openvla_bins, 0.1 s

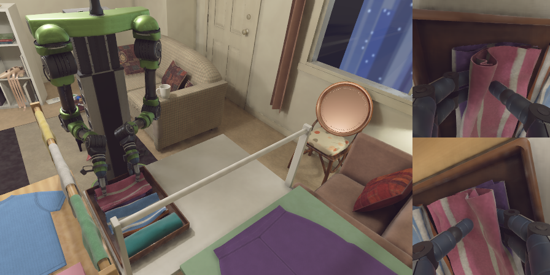R -482 254 1230, 4 95 30, -40 -26 88, 18, tips 0 -18 146, 12 17 147, -12 17 147. L -354 203 1309, 7 95 31, 55 22 -81, 17, tips 0 18 146, 12 -16 147, -12 -17 147. Base. Camera 1004, 5 -80 -59

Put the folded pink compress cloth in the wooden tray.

126 126 129 130 126 130 48 128 128 128 128 128 128 128 128 128 127 126 129 130 127 130 47 128 128 128 128 128 128 128 128 128 128 128 128
